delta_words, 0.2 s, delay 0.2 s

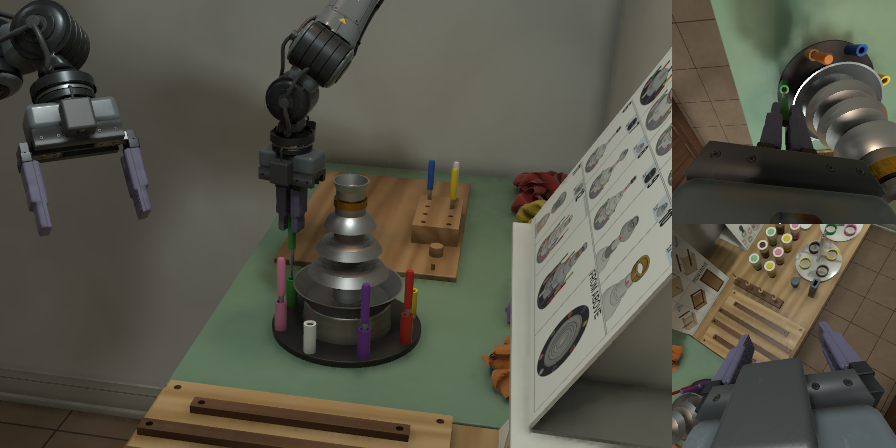R -248 364 870, 31 77 -56, -88 0 -48, 94. L -58 558 1315, 0 100 0, 90 0 -43, 12. Camera 1561, 1 39 92, 100 -2 0

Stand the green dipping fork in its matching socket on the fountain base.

R right 0 L down 5 close 12
